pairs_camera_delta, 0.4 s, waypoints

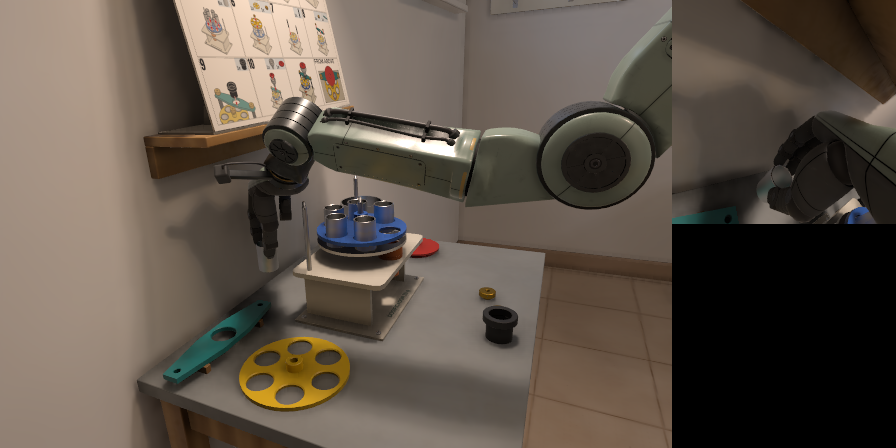R -123 32 778, -6 89 44, -31 -44 84, 27, tips 19 33 148, 31 80 150, 8 79 150, -14 51 68. Camera 397, -6 -94 -32

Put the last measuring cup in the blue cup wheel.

position x=+39 y=-49 z=-1 rotation rx=+1.8 ry=-15.9 rz=+1.2 grip=-15 thumb thumb_x=+2 thumb_y=+17 thumb_z=-5 index index_x=-1 index_y=-10 index_z=-2 middle middle_x=-1 middle_y=-8 middle_z=-3 ring ring_x=+0 ring_y=+0 ring_z=+0
